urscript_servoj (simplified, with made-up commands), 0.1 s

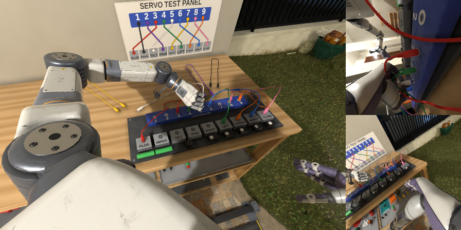R joints 14 67 -25 128 -91 40 -129, 426 -143 106, -21 82 -53, 98 15 -15, 96, tips 15 -12 123, 21 106 124, 4 106 125, -13 107 122, -28 104 102. L joints 71 70 -90 95 -27 48 21, 544 242 60, 68 -50 -54, 58 82 -2, 1, tips 17 -35 106, 18 -57 108, 6 -45 63, -10 -43 56, -22 -42 51. Torso joints 618. Base. Head 40 50. Camera 108 49 525, 49 41 -77, 64 -77 0
right: servoj([0.2444, 1.1727, -0.4333, 2.2264, -1.5901, 0.7018, -2.2593])
right: rq_move(0)
right: set_thumb([0.015, -0.012, 0.123])
right: set_index([0.021, 0.106, 0.124])
right: set_middle([0.004, 0.106, 0.125])
right: set_ring([-0.013, 0.107, 0.122])
right: set_little([-0.028, 0.104, 0.102])
left: servoj([1.2332, 1.2213, -1.5674, 1.6630, -0.4658, 0.8379, 0.3646])
left: rq_move(252)
left: set_thumb([0.017, -0.035, 0.106])
left: set_index([0.018, -0.057, 0.108])
left: set_middle([0.006, -0.045, 0.063])
left: set_ring([-0.010, -0.043, 0.056])
left: set_little([-0.022, -0.042, 0.051])
set_torso([0.618])
set_base([0.000, 0.000, 0.0000])
set_head([0.6965, 0.8742])

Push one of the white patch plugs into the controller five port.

right: servoj([0.2463, 1.1712, -0.4341, 2.2259, -1.5915, 0.7035, -2.2579])
left: servoj([1.2277, 1.2221, -1.5674, 1.6612, -0.4629, 0.8384, 0.3580])
left: rq_move(255)
left: set_thumb([0.019, -0.045, 0.101])
left: set_index([0.020, -0.047, 0.102])
left: set_ring([-0.010, -0.042, 0.056])
left: set_little([-0.021, -0.041, 0.052])
set_base([0.000, 0.000, 0.0001])
set_head([0.6938, 0.8727])
